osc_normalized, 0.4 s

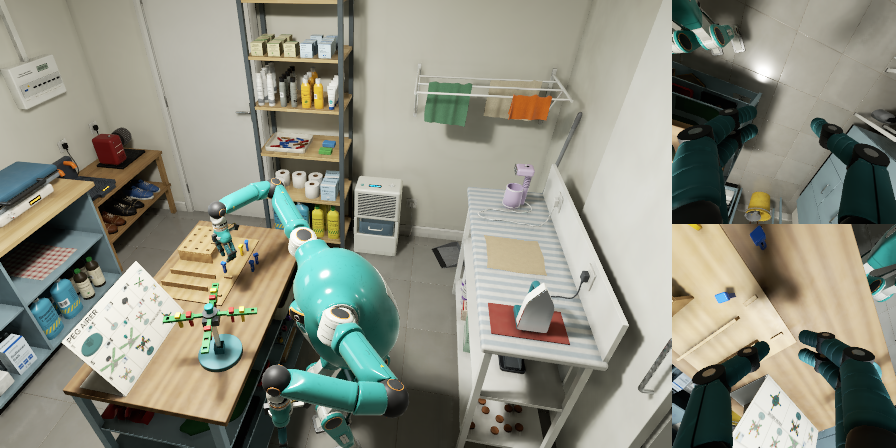R 380 -381 1030, 1 1 -100, -53 85 1, 32, tips 0 -25 145, 12 24 147, -12 24 147. L 295 465 1042, 1 1 -100, 16 99 1, 59, tips 0 39 145, 12 -37 146, -12 -37 146. Base. Camera 322 1119 2201, -23 -78 -58, -96 29 -2

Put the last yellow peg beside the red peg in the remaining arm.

[-0.150, -0.528, -0.211, -0.001, 0.003, -0.511, 0.50, 0.000, 0.000, 0.000, 0.000, 0.000, 0.000, 0.000, 0.000, 0.000, 0.000, 0.000, 0.000, 0.000, 0.000, 0.000, 0.05, 0.000, 0.000, 0.000, 0.000, 0.000, 0.000, 0.000, 0.000, 0.000, 0.000, 0.000, 0.000]
